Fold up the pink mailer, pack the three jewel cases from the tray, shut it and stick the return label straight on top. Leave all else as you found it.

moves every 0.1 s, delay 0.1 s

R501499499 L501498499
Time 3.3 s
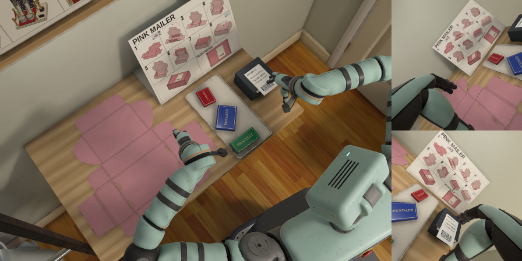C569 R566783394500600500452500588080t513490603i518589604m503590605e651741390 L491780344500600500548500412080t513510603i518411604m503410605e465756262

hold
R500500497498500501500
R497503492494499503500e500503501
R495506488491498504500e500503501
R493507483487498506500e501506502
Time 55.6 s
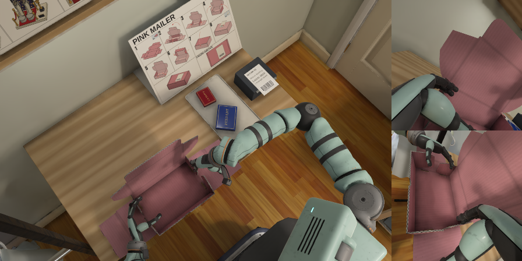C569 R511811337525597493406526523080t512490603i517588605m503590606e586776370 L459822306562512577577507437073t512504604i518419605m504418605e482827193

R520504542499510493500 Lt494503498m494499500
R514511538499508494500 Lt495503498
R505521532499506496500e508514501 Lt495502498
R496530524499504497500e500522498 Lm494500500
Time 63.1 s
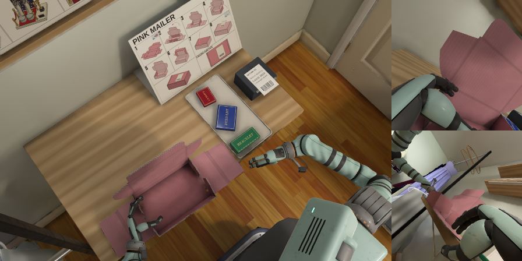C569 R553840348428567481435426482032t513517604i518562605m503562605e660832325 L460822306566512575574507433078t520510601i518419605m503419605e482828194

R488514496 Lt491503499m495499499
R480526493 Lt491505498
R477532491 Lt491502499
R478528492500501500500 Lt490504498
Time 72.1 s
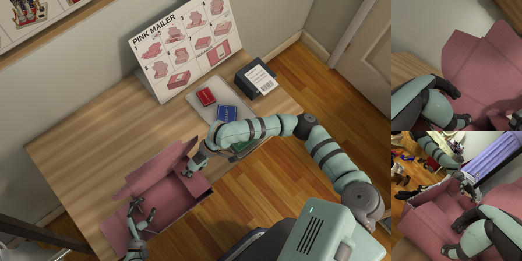C569 R498822337491599494418489443032t513517605i518561606m503563605e589793367 L458823307561508578578510438038t513483604i518434605m507431605e485831196

R513496507485499522500t500500499i500499499 Lt500506500i500496500m496497500
R516497509484500522500t500499500i500501500m500498500 Lt500504500
R526498513486502520500t500498500i500502500m500499500 Lt500504500i500497500
R538500517489505517500i500502500
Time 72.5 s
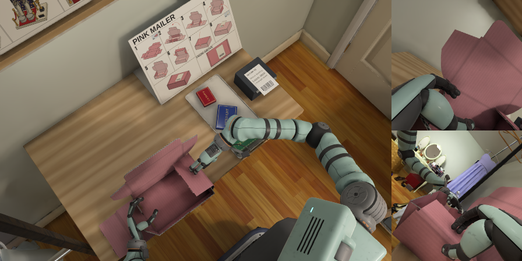C569 R503820340461588473428452450030t513518604i518561605m503562605e603808365 L459823308561509579578510438049t513491604i518430605m507428605e485831196

R544504515493508512500 Li500499500m498500500
R545507508496511506500 Lt500503500i500498500m497499500
R541508493499515500500 Lt500502500
R535508476501518496500i500499500e549501484 Lm496499500
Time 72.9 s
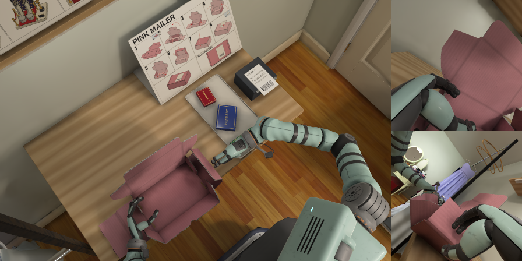C569 R522822345445579473429439465032t513518605i518562605m503562605e628819359 L459823308561509579578510438053t513493604i518429605m508427605e485831196

R530507461501520495500e537512475 Lm495499501
R525504456502521495500e522529462 Lm494500501
R515500472501515497500e509527468
R505498492500507499500e502511487 Lm493501500
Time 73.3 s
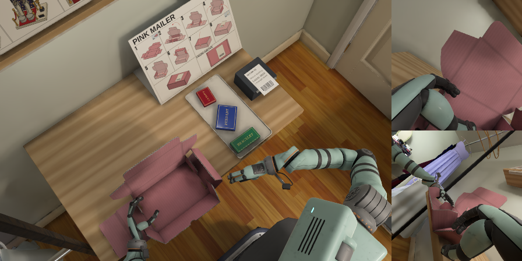C569 R535825329445583492418444486031t513517605i518561605m503562605e645825347 L459823307561509579578510438055t513494604i518428605m508426606e485831196

R500500500
R499500501 Lm493501500
Lm493500500
Lm492500499
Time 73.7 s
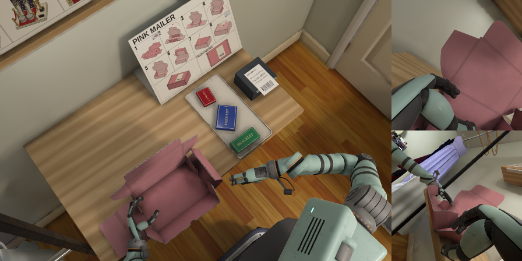C569 R535825328445583494417445489031t513517605i518561605m503562605e645828343 L459823308561509579578510438054t513494604i518427605m506428606e485831196

Lm492500499
R496503491500502499500 L498503501495501494500m491499499
R493508478500505498500 L498502502489501490500
R491509471500506499500e476543440 L498501502486501488500m491498500
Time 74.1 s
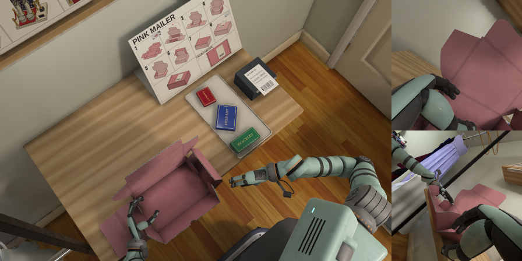C569 R535826325446584495417445491031t513517605i518561605m503562605e644830342 L459822308562510578578505438053t513494604i518427605m505429605e484830195

R488509470500508499500e465552399 L497501502485501487500m491497500
R485510470500509498500e466535402 L497502503484500486500
R480509470500510498500e475513440 L497503502485500487500m491496500
R473508472500513498500e477505467 Lm491494500
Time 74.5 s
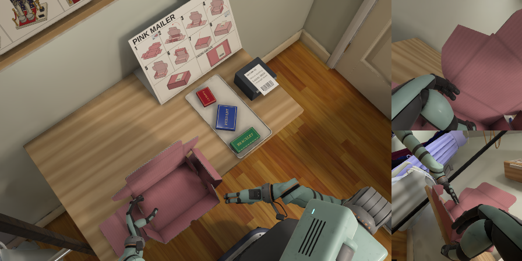C569 R529831311447585501415447502031t513517605i518561605m503562605e632847307 L458820308564516576577482439053t513494604i518427605m504430605e469811191

R469505478500512499500e473503483 L498508501495500495500m490494500
R470498489500508500500e470502498 Lm490493500
R473493502500505500500e471500512 Lm490492500
R477491514e474498525
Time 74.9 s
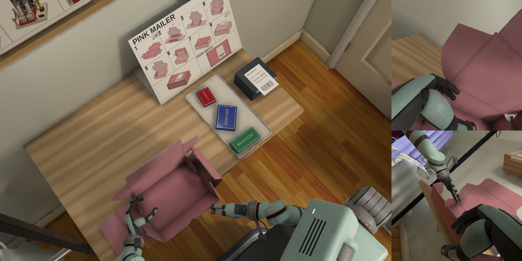C569 R517831304448585510416448515031t513517605i518561605m504560605e620849298 L458819308564517575577478440053t513494604i518427605m504429606e465804191

R481491519e479496532 Lm490493499
R485494518m500503501e486495533
R489497514e491495528 Lm489493499
R493499508m500504501e496497514 L499509500498500495500
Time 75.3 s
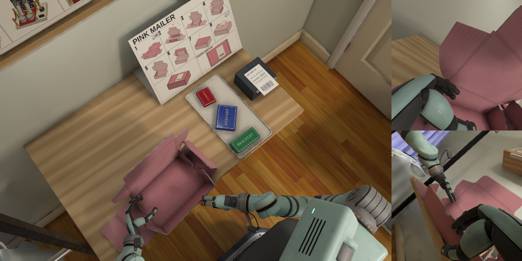C569 R510828311449585510416448515030t513517605i518561605m504560605e610847310 L458819309564518575577478440054t513494604i518427605m504427606e465804191

R497500503500500500500e499499504
L499509500m489495498
Rm499504501
R498503495500499500500e502499503
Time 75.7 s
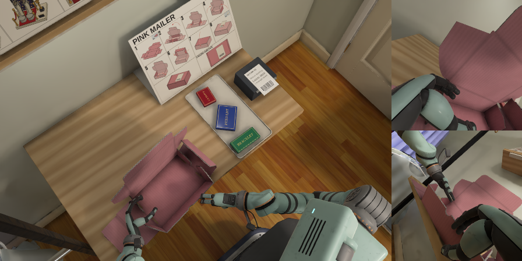C569 R509828312448585510417447515031t513517605i518561605m504561605e609847314 L458819308564517575577478440055t513494604i518427605m504426605e465804191

R500510479500497500500e506497513
R497513467500497499500m500503501e500498510
R483509464499501499500m500501501e482501485
R471504463499505500500m500498500e470502466
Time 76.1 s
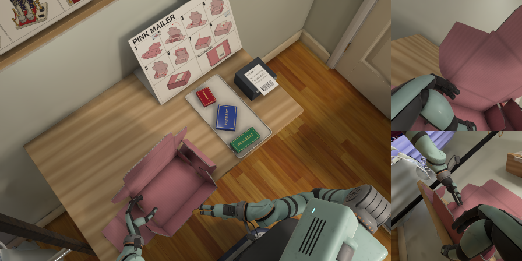C569 R508832301448585510416447513033t513517605i518561605m503564606e610846317 L458819309564517575577478440054t513494604i518427605m504427605e465804191

R467502462500507500500e463497471
R467500469500506500500e461491489 Lm489495499
R470496487500503500500e465487505
R474493504e471486517
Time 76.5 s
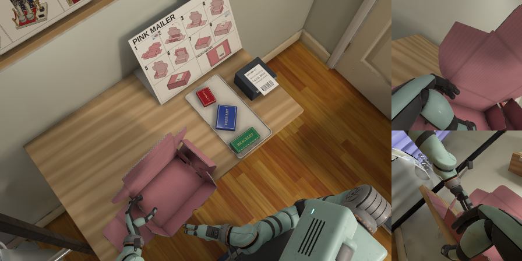C569 R494833287449585514418447521032t513517605i518561605m503562606e595844307 L458819308564517575576478439054t513494604i518427605m504427605e465804191

R477490514e474484526
R478492519499500499500m501504501e477482531
R479497519m501505501e482482529
R482501516m501505501e487486523 Lm490499500
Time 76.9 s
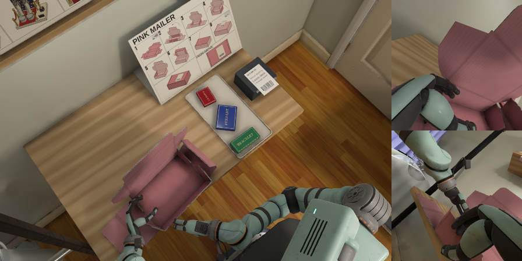C569 R486828292448584515418446521030t513517605i518561605m503560605e583838316 L458819308564517575577478440056t513494604i518427605m503424605e465805191

Re494493512
R496500504
Rm499504501 Lm490497499
hold
